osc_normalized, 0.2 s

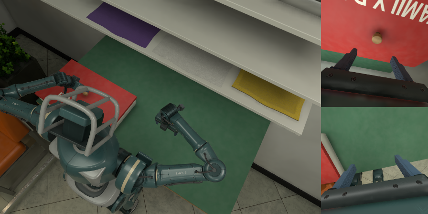R 344 -201 308, 9 3 -100, -4 -100 -3, 100. L 341 387 198, 45 0 -89, 0 100 0, 86. Base. Camera -135 -390 1420, 44 22 -87, 52 -85 5

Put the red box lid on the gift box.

[0.000, 0.000, 0.000, 0.000, 0.000, 0.000, -0.81, 0.002, -0.019, 0.153, -0.002, 0.085, -0.001, -0.60, 0.000, 0.000, 0.000]
